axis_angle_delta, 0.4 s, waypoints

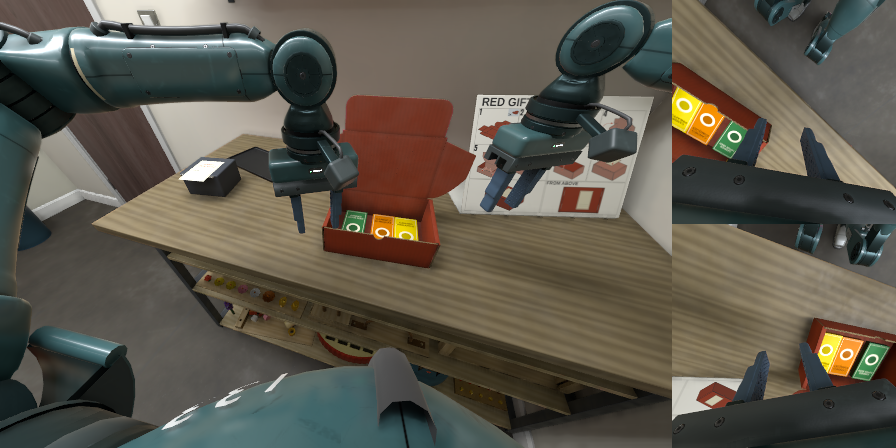R 468 -191 177, 1 1 -100, -42 91 0, 40. L 374 104 157, 1 0 -100, -41 91 0, 45. Base. Head 12 42. Camera 111 17 401, 73 16 -67, 21 -98 0

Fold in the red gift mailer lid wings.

right position: 3.3 0.5 2.5; rotation: 0.15 -0.10 0.98 20.4
left position: 5.0 2.9 1.9; rotation: -0.19 -0.28 -0.94 23.9
base: 0.0 0.1 -0.1
head: 0.0 -0.1
